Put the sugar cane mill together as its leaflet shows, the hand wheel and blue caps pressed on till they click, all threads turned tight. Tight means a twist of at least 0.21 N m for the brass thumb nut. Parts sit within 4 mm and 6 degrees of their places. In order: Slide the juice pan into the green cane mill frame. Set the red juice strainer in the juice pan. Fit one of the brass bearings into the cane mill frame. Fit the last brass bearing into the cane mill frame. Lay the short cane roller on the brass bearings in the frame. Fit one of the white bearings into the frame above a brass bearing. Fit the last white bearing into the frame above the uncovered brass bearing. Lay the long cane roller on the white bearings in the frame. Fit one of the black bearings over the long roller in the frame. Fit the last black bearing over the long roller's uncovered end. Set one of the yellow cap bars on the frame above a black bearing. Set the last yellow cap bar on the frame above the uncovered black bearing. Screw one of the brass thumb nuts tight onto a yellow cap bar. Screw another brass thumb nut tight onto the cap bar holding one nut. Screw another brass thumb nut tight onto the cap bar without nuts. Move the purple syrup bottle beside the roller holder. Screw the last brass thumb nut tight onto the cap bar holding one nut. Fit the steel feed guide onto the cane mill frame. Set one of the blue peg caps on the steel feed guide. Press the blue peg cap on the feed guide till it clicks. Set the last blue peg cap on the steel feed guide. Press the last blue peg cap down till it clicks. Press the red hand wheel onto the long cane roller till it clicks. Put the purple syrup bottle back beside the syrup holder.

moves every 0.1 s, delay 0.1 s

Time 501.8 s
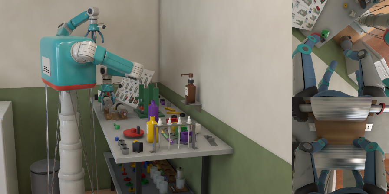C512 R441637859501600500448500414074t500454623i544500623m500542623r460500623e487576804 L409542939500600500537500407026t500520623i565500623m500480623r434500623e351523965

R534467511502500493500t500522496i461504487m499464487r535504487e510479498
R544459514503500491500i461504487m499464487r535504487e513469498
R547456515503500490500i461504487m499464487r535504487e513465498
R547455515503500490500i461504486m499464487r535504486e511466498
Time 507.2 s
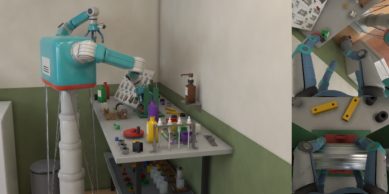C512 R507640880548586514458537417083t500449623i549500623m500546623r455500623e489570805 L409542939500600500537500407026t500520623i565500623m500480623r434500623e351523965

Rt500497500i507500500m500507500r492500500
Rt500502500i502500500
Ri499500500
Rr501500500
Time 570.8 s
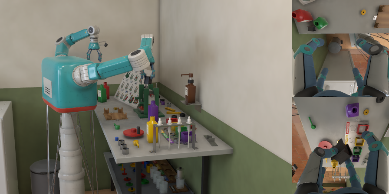C512 R508585810503599489581491442024t500484622i566500623m500522629r434500623e496551747 L409575939500600500585500447094t500554623i554500623m500446623r446500623e347549963

R506498564500525496500e503474560
R506499563501525496500e499480562
R506500563500525496500e495486564
R506499563500525495500e492495566
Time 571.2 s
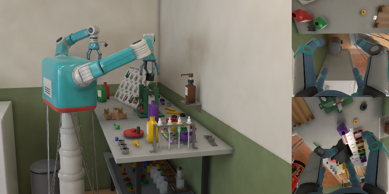C512 R510585838504599486553486416024t500484622i566500623m500522629r434500623e495541774 L409575939500600500585500447094t500554623i554500623m500446623r446500623e347549963

R505502560500523495500e489502565
R505508553500521496500e487509559
R503520538501515497500e492514541
R501531522501509498500e499517522
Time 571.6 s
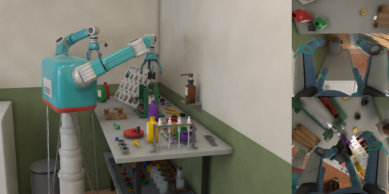C512 R512589861505599485525484404024t500484622i566500623m500522629r434500623e491544799 L409575939500600500585500447094t500554623i554500623m500446623r446500623e347549963

R501530508e503514507
R500522502
R499512499
R499503499
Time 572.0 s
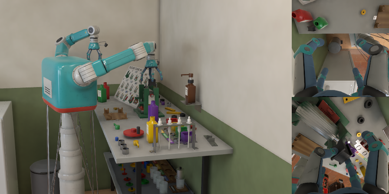C512 R513600863505599485522484404024t500484622i566500623m500522629r434500623e492549801 L409575939500600500585500447094t500554623i554500623m500446623r446500623e347549963

hold
hold
R498499499
R497500499
R496501499
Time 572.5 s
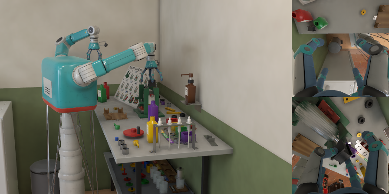C512 R513600863505599485522484404024t500484622i566500623m500522629r434500623e492549800 L409575939500600500585500447094t500554623i554500623m500446623r446500623e347549963

R496502499499499500500
R497504499
R499506499
R500506500
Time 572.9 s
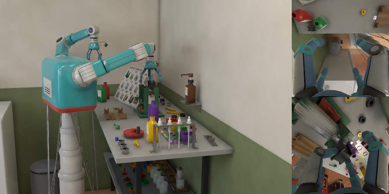C512 R512602863505599484523483404024t500484622i566500623m500522629r434500623e492550800 L409575939500600500585500447094t500554623i554500623m500446623r446500623e347549963

R499504500
R499502500
R499499499
hold
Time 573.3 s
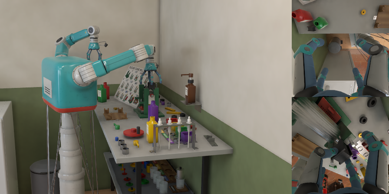C512 R512604863505599484523483404024t500484622i566500623m500522629r434500623e493551800 L409575939500600500585500447094t500554623i554500623m500446623r446500623e347549963

hold
R499506500
R499514500500501500500
R499520500
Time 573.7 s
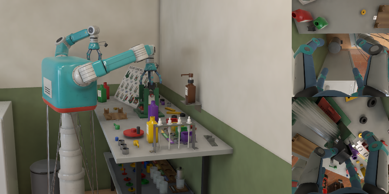C512 R512606863505599484522483404024t500484622i566500623m500522629r434500623e493553800 L409575939500600500585500447094t500554623i554500623m500446623r446500623e347549963

R499519500
R499514500
R499507500
R499502499
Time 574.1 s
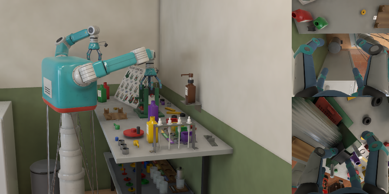C512 R512614863505599484522483404024t500484622i566500623m500522629r434500623e494556800 L409575939500600500585500447094t500554623i554500623m500446623r446500623e347549963

hold
hold
Rt500484500m500510499
Rt500479499
Rt500481498m500510499
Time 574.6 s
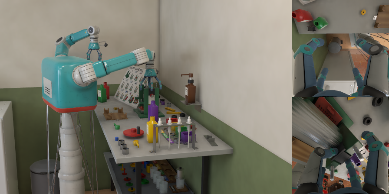C512 R512614863505599484522483404030t500480622i566500623m500524628r434500623e494556800 L409575939500600500585500447094t500554623i554500623m500446623r446500623e347549963

Rt500490500m500510498
Rt500500502m500502497
Rt500505503m500500497
Rt500512503m500498498
